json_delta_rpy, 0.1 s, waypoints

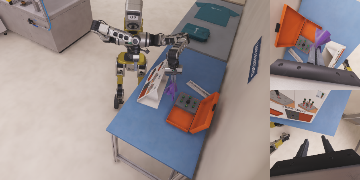R 400 42 333, 34 5 -94, 94 8 34, 44. L 541 311 371, 17 23 -96, -20 -94 -26, 4. Base. Camera 1326 29 1218, -63 2 -78, -4 100 6

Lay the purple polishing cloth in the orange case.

{"right": {"position": {"x": -0.2, "y": 0.3, "z": 0.4}}, "left": {"position": {"x": 58.6, "y": 101.1, "z": -122.8}, "rotation": {"roll": 10.0, "pitch": 0.4, "yaw": -7.7}, "grip": 0.00}, "base": {"forward": 0.5, "left": -0.4, "turn_left": 0.0}}
